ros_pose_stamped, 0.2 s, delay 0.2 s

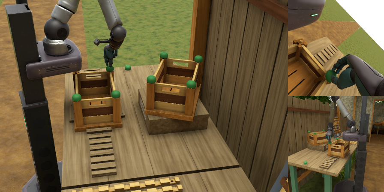R 317 24 204, 1 0 -100, 1 100 0, 12, tips 16 33 124, 24 61 126, 6 60 124, -10 40 66, -22 39 59. Base. Camera -212 -1546 977, 36 78 -51, 91 -42 1
pose: {position: {x: 0.3166, y: 0.0241, z: 0.2038}, orientation: {x: 0.003, y: 1.000, z: -0.001, w: 0.003}}
gripper: {position: 0.0122}
thumb: {thumb_x: 0.0155, thumb_y: 0.0330, thumb_z: 0.1238}
index: {index_x: 0.0240, index_y: 0.0608, index_z: 0.1258}
middle: {middle_x: 0.0059, middle_y: 0.0597, middle_z: 0.1237}
ring: {ring_x: -0.0097, ring_y: 0.0404, ring_z: 0.0656}
little: {little_x: -0.0216, little_y: 0.0394, little_z: 0.0594}
base: {forward: 0.0000, left: 0.0000, turn_left: 0.000}

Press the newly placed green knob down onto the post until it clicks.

pose: {position: {x: 0.3190, y: 0.0265, z: 0.2034}, orientation: {x: 0.001, y: 1.000, z: 0.002, w: -0.002}}
gripper: {position: 0.0241}
thumb: {thumb_x: 0.0146, thumb_y: 0.0222, thumb_z: 0.1244}
index: {index_x: 0.0236, index_y: 0.0719, index_z: 0.1253}
middle: {middle_x: 0.0060, middle_y: 0.0721, middle_z: 0.1254}
ring: {ring_x: -0.0097, ring_y: 0.0404, ring_z: 0.0660}
little: {little_x: -0.0204, little_y: 0.0394, little_z: 0.0593}
base: {forward: 0.0002, left: -0.0001, turn_left: 0.000}
